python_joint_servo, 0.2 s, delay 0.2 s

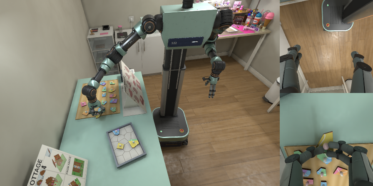R joints 2 53 57 57 -73 54, 354 -653 61, 1 0 -100, 15 -99 0, 5, tips 0 -13 129, 12 12 131, -12 7 130. L joints -47 7 135 6 -88 1, 167 239 87, 0 -3 -100, -100 7 0, 126, tips 0 75 145, 12 -74 147, -12 -74 147. Torso joints 869. Base. Camera 1051 -290 930, -72 -3 -69, 0 100 -5
right.servo_j([0.033, 0.922, 0.999, 0.988, -1.266, 0.949])
right.gripper.move(0.005)
right.move_thumb(0.000, -0.013, 0.129)
right.move_index(0.012, 0.012, 0.131)
right.move_middle(-0.012, 0.007, 0.130)
left.servo_j([-0.812, 0.114, 2.358, 0.112, -1.543, 0.013])
left.gripper.move(0.126)
left.move_thumb(0.000, 0.075, 0.145)
left.move_index(0.012, -0.074, 0.147)
left.move_middle(-0.012, -0.074, 0.147)
torso.move(0.869)
base.move(0.000, 0.000, 0.000)

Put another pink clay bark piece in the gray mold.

right.servo_j([0.013, 0.932, 1.017, 0.998, -1.257, 0.968])
right.gripper.move(0.000)
right.move_thumb(0.000, -0.011, 0.128)
right.move_index(0.012, 0.008, 0.129)
right.move_middle(-0.012, 0.007, 0.129)
left.servo_j([-0.825, 0.114, 2.363, 0.111, -1.533, 0.013])
base.move(0.068, 0.037, 0.165)
